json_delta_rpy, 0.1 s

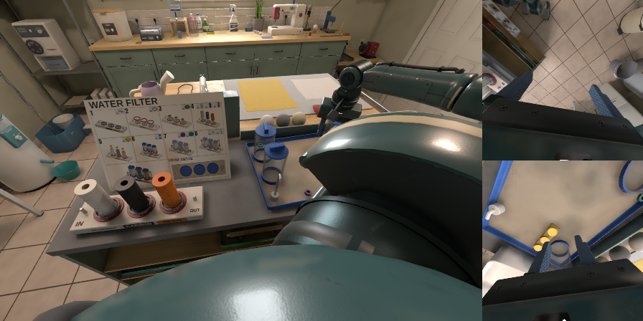R 231 -630 1020, 6 -11 -99, 93 36 2, 46. L 330 419 1206, 0 0 -100, 0 100 0, 110. Base. Head -45 46. Camera 86 -57 1405, 49 -49 -72, -71 -71 0

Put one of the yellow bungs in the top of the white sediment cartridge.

{"right": {"position": {"x": -6.4, "y": -9.2, "z": -19.2}, "rotation": {"roll": -0.2, "pitch": 0.0, "yaw": -0.3}}}
